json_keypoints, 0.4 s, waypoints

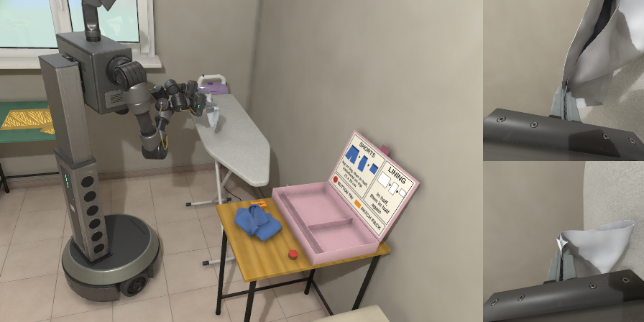R 555 -248 283, 95 -22 -24, -23 5 -97, 2. L 638 -91 282, 89 -39 -24, -22 10 -97, 2. Base. Camera -648 -1543 1049, 64 56 -53, 70 -71 9
{"right": {"points": [441.2, -221.9, 311.3, 557.4, -248.6, 293.8, 552.2, -247.5, 272.0]}, "left": {"points": [531.6, -44.3, 311.0, 635.8, -90.0, 271.3, 640.7, -92.3, 292.9]}, "base": [0.0, 0.0, 0.000]}

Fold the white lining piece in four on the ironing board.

{"right": {"points": [456.1, -230.5, 316.6, 571.7, -257.2, 295.7, 566.0, -256.1, 274.5]}, "left": {"points": [547.5, -50.4, 316.2, 651.0, -95.8, 274.7, 655.8, -98.0, 293.9]}}
